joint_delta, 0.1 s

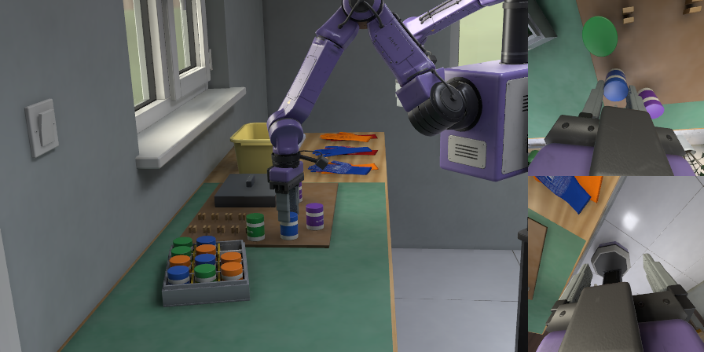R joints 156 0 15 94 14 -74 38, 512 -151 241, 0 0 -100, 0 -100 0, 94. L joints 147 7 -45 125 45 -37 -35, 313 487 72, 0 0 -100, 49 -87 0, 42. Torso joints 709. Base. Camera -914 1364 604, 80 -53 -28, -56 -83 -5

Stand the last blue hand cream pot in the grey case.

L504496497502499494503490 B500500500
